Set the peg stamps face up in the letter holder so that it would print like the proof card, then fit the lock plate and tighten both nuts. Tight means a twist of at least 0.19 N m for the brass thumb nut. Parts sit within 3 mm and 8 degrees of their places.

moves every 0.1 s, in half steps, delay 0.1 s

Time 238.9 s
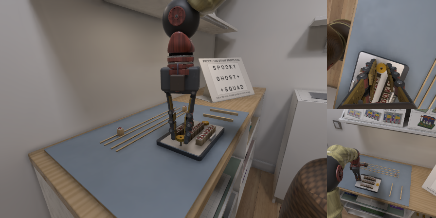C517 R509546346500600500404500529023e593420318

R502504500
R502506500
R502506500
R504506500
R504504500
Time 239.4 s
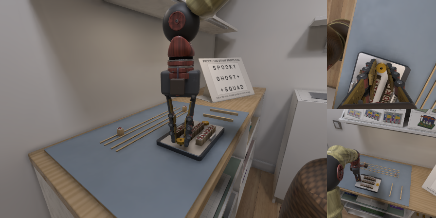C517 R509549346500600500404500529023e592421318

R502502498
R502496500
hold
hold
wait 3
R502496498500530500500
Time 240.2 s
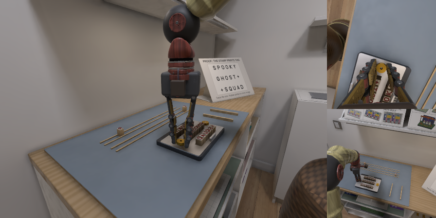C517 R509549346500600500404500529023e592421318

R502496500500564500500
R502496500500594502500
R502498500500608502500
R502498498500616500500
R504498498500620500500
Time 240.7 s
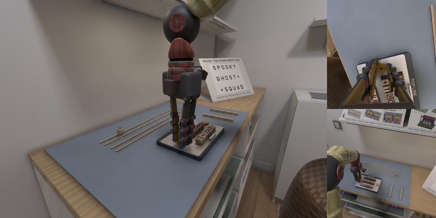C517 R509549346500600500462500592023e592421318

R504498498500620502500
R504498498500620502500
R504498498500618500500
R504498498500618500500
R504498496500620500500
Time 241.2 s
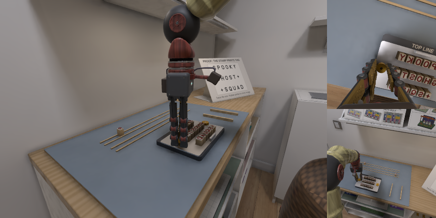C517 R509549346500600500560500580023e592421318

R504496496500620502500
R504496496500618502500
R502498496500618500500
R502498496500620500500
R502498496500620502500
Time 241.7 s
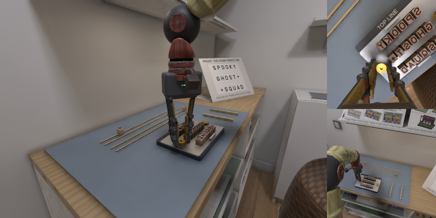C517 R510549346500600501600500499023e592421318

R502498496500620502500
R502498496498616502510
R502498496498604502504
R500498496500580502500
R500498496500520502500
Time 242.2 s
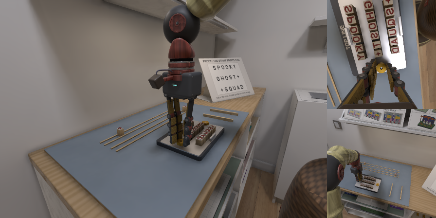C517 R510549346500600500559500420023e592421318

R500496496500458502500
R504496500498412500500
R504496502498390500500
R504498502500382500500
R504498500500382500500
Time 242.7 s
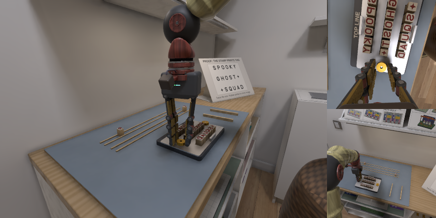C517 R510549346500600500599500485028e592421318

R502496498500382500500
R502496500500380500500
R502496500500380500500
R504496500500380500500
R502496500500382500500
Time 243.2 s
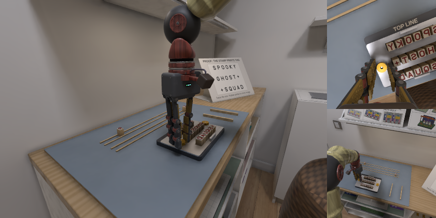C517 R510549346500600500563500578028e592421318

R502496500500382500500
R502498500500380498500
R502498500500380498500
R502498498500380500500
R502496498500382500500
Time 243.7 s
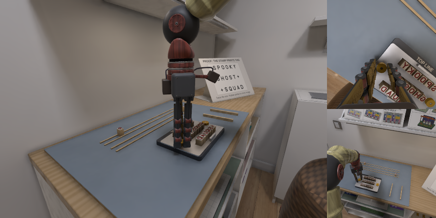C517 R509549346500600500474500597028e592421318

R504496498500382500500
R502496500500384500488
R502498500500396500500
R502496500500416500500
R502496500500450500500
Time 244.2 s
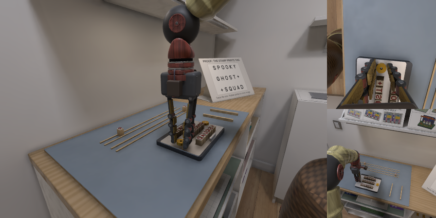C517 R509549346500600500407500538025e592421318

hold
R502496500
hold
hold
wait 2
R502496500500530502500
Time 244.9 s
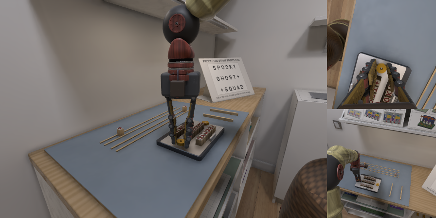C517 R509549346500600500405500531024e592421318

R502496500500562502500
R502496500500592502500
R502496500500608500500
R504496500500618500500
R504496500502620500500
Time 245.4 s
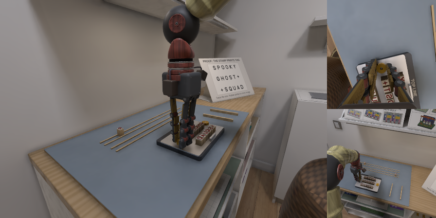C517 R509549346500600500453500588024e592421318

R504496498502620500500
R504496498500618502500
R504496498500618502500
R504496498500620502500
R504496496500620500500
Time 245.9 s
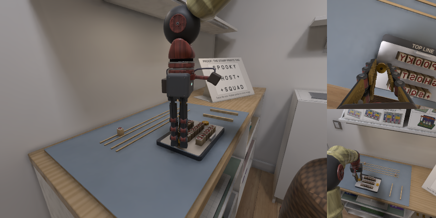C517 R509549346500600500552500585024e592421318

R504496496500620500500
R504496496500618500500
R504496496498618502500
R502496496498620502500
R502496496500620502500
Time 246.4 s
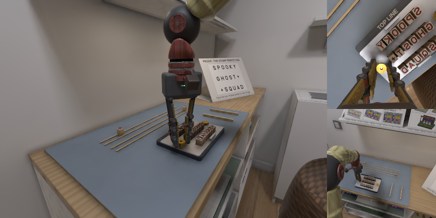C517 R510549346500600500599500488024e592421318

R502496496500620500500
R502496496500616502510
R500496496498604502504
R500496496498578502500
R500496496498520502500
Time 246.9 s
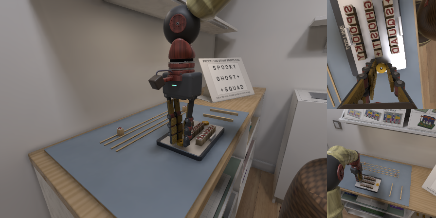C517 R510549346500600500557500418024e592421318

R500496498500458502500
R502498500500412500500
R504498500500392500500
R504496500500382500500
R504496500500380500500
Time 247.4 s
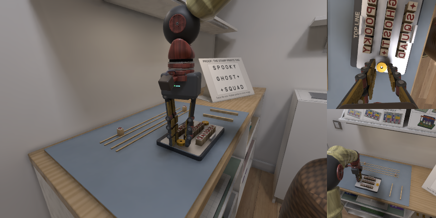C517 R510549346500600500599500486028e592421318

R502496500500380500500
R502496500500382498500
R502496500500382498500
R502496500500380500500
R502498500500380500500
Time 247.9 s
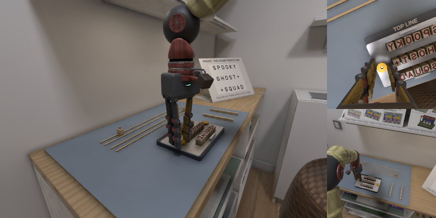C517 R509549346500600500563500578028e592421318

R504498500500382500500
R502496500500382498500
R502496500500380498500
R502496500500380500500
R504498498500382500500
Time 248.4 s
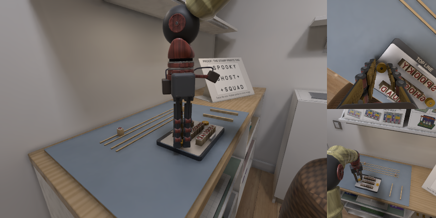C517 R509549346500600500474500597028e592421318

R504496500500382500500
R502496500500384500487
R500498500500396500500
R502498498500416500500
R502496498500450500500
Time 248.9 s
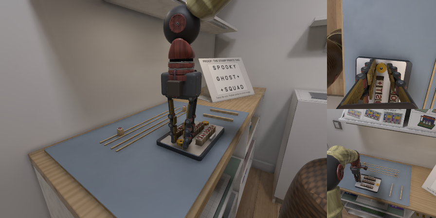C517 R509549346500600500407500538024e592421318

R502496500500480500500
hold
hold
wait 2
R502496500500530500500
R502496500500564500500
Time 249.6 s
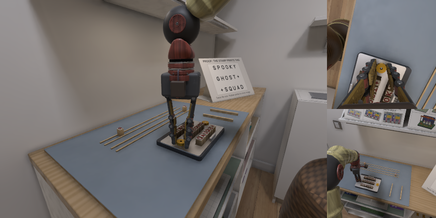C517 R509549346500600500406500535023e592421318

R502496500500594502500
R502496500500608502500
R502496500500616500500
R504496500500618500500
R504496498500620500500
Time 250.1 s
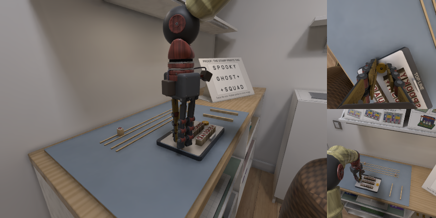C517 R509549346500600500482500598023e592421318

R504496498500620502500
R504496498500620502500
R504496498500618500500
R504496498500618500500
R504496496500620500500
